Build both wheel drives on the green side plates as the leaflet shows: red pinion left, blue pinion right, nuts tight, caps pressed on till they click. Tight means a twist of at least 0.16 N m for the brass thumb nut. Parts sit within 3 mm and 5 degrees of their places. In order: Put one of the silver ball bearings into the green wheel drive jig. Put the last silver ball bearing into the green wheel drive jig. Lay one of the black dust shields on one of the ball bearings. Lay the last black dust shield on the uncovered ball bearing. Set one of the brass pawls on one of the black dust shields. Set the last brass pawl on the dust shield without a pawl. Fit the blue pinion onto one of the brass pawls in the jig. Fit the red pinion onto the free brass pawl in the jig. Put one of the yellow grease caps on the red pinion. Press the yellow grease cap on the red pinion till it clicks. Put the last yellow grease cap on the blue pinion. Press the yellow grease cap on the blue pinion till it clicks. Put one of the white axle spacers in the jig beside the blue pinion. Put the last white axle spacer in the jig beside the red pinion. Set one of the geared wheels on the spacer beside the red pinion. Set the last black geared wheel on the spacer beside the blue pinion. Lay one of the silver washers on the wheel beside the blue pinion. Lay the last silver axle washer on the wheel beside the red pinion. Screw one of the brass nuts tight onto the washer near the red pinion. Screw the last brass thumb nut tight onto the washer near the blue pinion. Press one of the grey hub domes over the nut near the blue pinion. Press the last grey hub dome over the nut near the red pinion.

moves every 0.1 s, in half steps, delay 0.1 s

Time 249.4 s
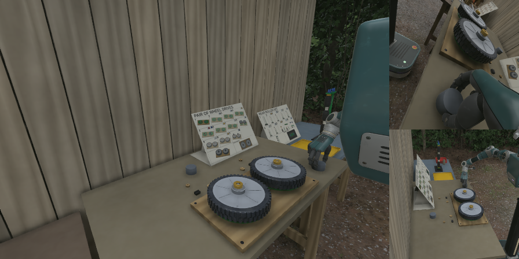C518 R642621462498600500408498460050t515515624i524579625m506579625r490540562l479539556e676526410

R483434490r500500497l500500498
R468418484
R447414475r500501497l500501498
R430422468
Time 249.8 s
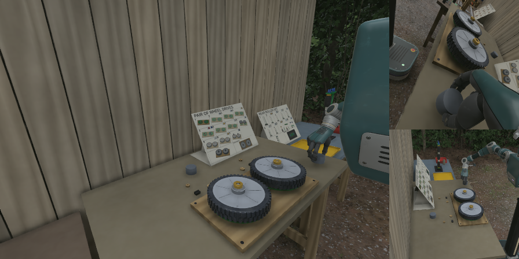C518 R638609460499600500408499460050t515515624i524579625m506579625r490540559l479540554e678517409

R418434463
R413444460r500501499l500501499
R407454457
R405462457
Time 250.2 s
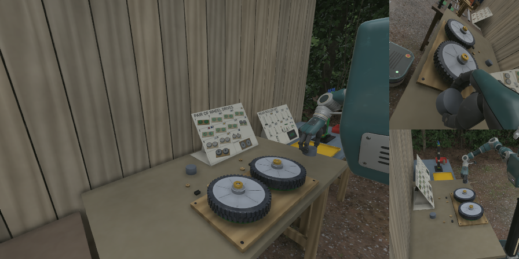C518 R620595452499600500408499460049t515515624i524579625m506579625r490541557l478541552e680506407

R401468456t500517497r499501499l500501499
R399474456
R399480454
R399486454
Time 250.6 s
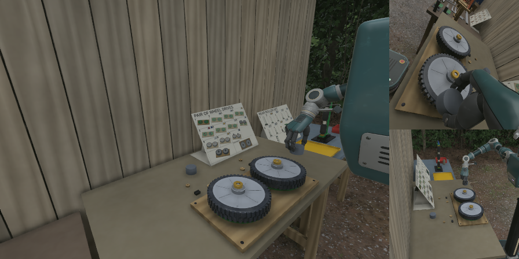C518 R600590443500600500409500460050t514515624i524579625m506579625r490542556l478542551e679510408

R401492456
R409498459
R432506468
R457510478e482532512
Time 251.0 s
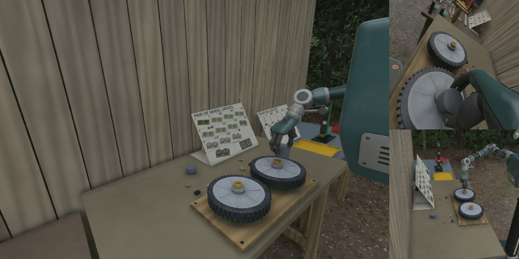C518 R583589436500600500409500459050t514515624i524579625m506579625r490542556l478542551e674523412

R480508487e491510507
R493504493
hold
hold
